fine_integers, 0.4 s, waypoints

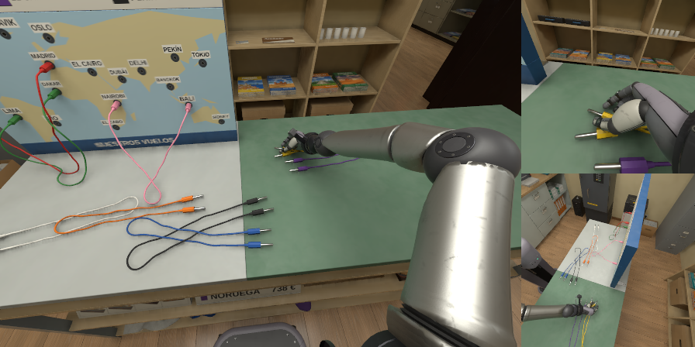R 659 -141 12, 22 63 -74, 94 -34 0, 12, tips 13 22 105, 13 57 105, 5 36 63, -8 34 56. Base. Head -6 49. Camera 129 -9 489, 66 -7 -75, -10 -99 0
65945,-14105,1177,-21232,-14938,-8160,1164,1323,2237,10484,1275,5675,10548,527,3647,6279,-821,3352,5602,0,0,0,-1001,8504

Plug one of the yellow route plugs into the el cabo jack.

65190,-16132,948,-21229,-14951,-8139,1187,1182,2229,10488,1302,5622,10591,523,3643,6283,-819,3352,5612,1,2,1,-996,8503
